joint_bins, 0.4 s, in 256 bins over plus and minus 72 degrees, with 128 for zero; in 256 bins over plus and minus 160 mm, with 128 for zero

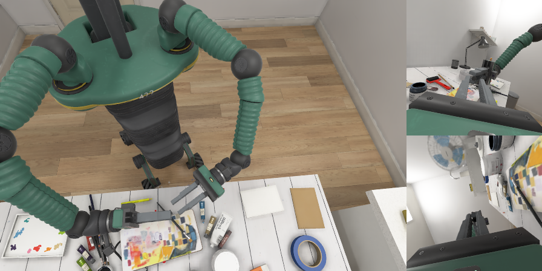R joints 36 77 21 84 76 73 113, 599 -115 911, 41 91 0, 0 0 -100, 14. L joints 21 86 36 72 64 63 33, 591 -73 909, 13 -99 0, -99 -13 0, 26. Torso joints 636. Base. Camera 697 -71 1590, -37 25 -89, 50 87 3

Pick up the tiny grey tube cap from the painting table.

128 128 128 128 128 128 128 25 128 128 128 129 128 128 128 60 128 128 128 128
